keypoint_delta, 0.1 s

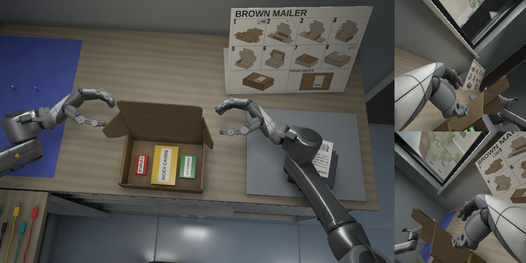R 74 834 327, -98 17 -14, -14 0 99, 50, tips 13 18 134, 25 84 136, 6 84 135, -11 84 131. L -260 833 349, 95 17 -26, -27 0 -96, 50, tips 13 -18 134, 25 -84 135, 6 -84 135, -11 -84 131. Base. Camera 1882, 0 94 33, 100 0 0

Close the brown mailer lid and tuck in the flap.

R489499486499501505501501496t500500500i500499500m500500500 L510500486499500503498500494t500499500i500500500m500500500r500500500 B500500500
